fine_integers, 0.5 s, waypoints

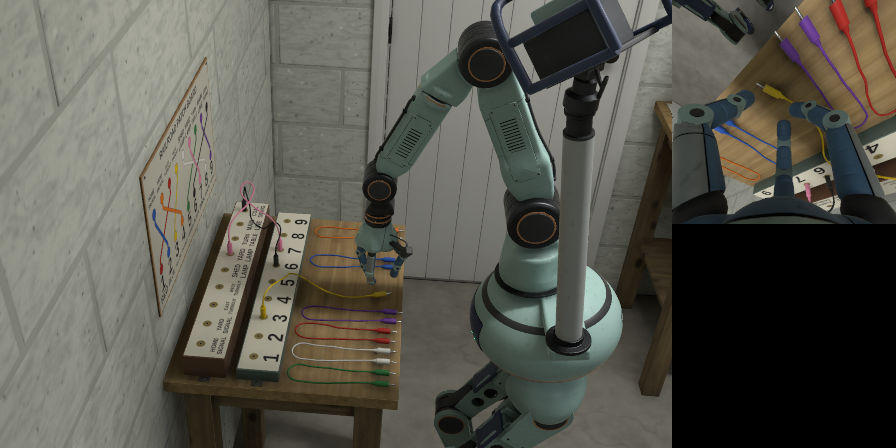R 302 2 72, 1 0 -100, 95 32 1, 35, tips 0 -45 146, 13 8 147, -13 8 146. Base. Camera 269 1469 1239, 7 -82 -57, -100 -9 2
30248,169,7212,18319,25472,104,3465,0,-4530,14625,1324,783,14678,-1327,761,14632,0,0,0

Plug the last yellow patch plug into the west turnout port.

30471,-336,4225,18283,25373,121,3435,0,-4535,14622,1293,838,14686,-1321,750,14635,6,-2,0
